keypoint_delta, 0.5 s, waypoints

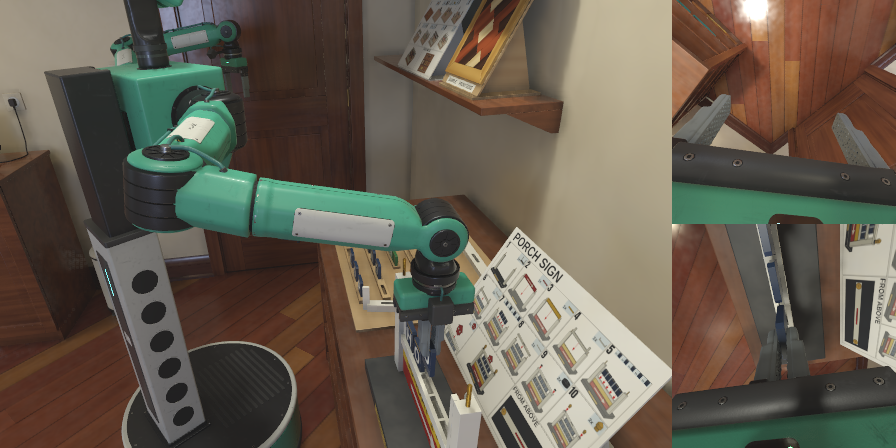R 125 494 544, 0 100 0, 99 0 12, 7. L -377 272 1685, 0 100 0, -67 0 74, 110. Base. Camera 705, -2 44 90, 100 5 0

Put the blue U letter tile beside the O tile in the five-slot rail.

R499525499507500500494500499 L500500500 B500500500
